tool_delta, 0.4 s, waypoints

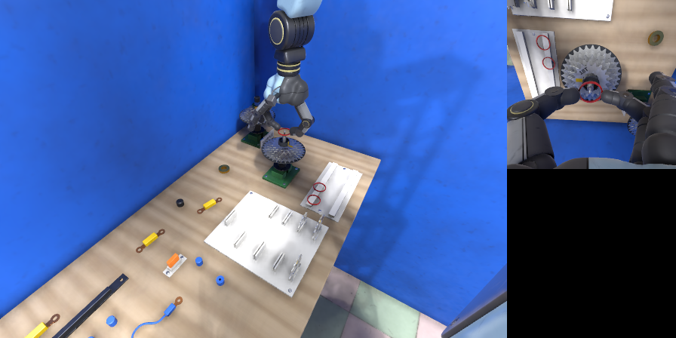R 87 425 659, 1 100 -1, -84 1 55, 32, tips 0 -30 158, 30 101 173, 0 25 160, -30 101 173. Camera 597, -1 66 75, 100 1 0

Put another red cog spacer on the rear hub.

R500501525499499501485t500503499i500500500m500495498r500501500
